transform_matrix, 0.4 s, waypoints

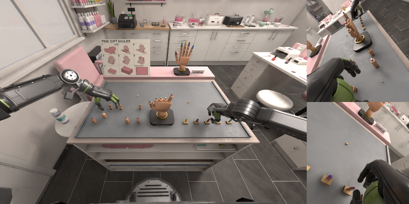R 437 -332 62, -1 0 -100, 99 -11 -1, 8, tips 17 30 106, 18 64 108, 6 43 74, -10 40 66, -21 39 60. L 485 239 110, -6 -6 -100, -21 98 -5, 64, tips 15 -7 124, 24 -87 125, 6 -86 125, -10 -41 66, -21 -39 60. Base. Head -1 46. Camera 103 -2 543, 70 -1 -72, -2 -100 0
right matrix: 0.110 0.994 -0.012 0.437 0.994 -0.110 -0.003 -0.332 -0.004 -0.011 -1.000 0.062; gripper: 0.008; thumb: 0.017 0.030 0.106; index: 0.018 0.064 0.108; middle: 0.006 0.043 0.074; ring: -0.010 0.040 0.066; little: -0.021 0.039 0.060
left matrix: -0.977 -0.205 -0.061 0.485 -0.202 0.977 -0.063 0.239 0.072 -0.049 -0.996 0.110; gripper: 0.064; thumb: 0.015 -0.007 0.124; index: 0.024 -0.087 0.125; middle: 0.006 -0.086 0.125; ring: -0.010 -0.041 0.066; little: -0.021 -0.039 0.060
base: 0.000 0.000 0.000
head: -0.016 0.799

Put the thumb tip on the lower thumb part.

right matrix: 0.110 0.994 -0.012 0.437 0.994 -0.110 -0.002 -0.332 -0.003 -0.011 -1.000 0.062; gripper: 0.009; ring: -0.010 0.040 0.067; little: -0.021 0.039 0.059
left matrix: -0.960 0.279 -0.002 0.486 0.279 0.960 -0.006 0.295 0.001 -0.006 -1.000 0.085; thumb: 0.015 -0.007 0.125; middle: 0.006 -0.087 0.125
head: -0.019 0.799
